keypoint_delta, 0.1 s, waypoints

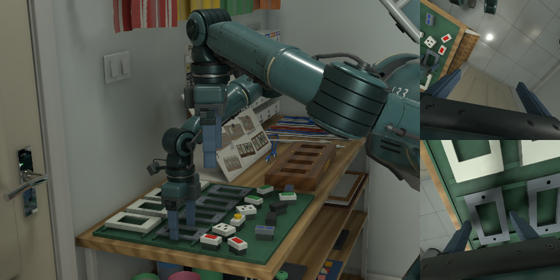R -80 548 1272, 0 100 0, 41 0 91, 76. L -2 274 963, 0 100 0, -9 0 -100, 110. Base. Camera 1396, -1 26 97, 100 3 0

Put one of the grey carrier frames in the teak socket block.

R500500500517500539483500461 L500501500 B500500500
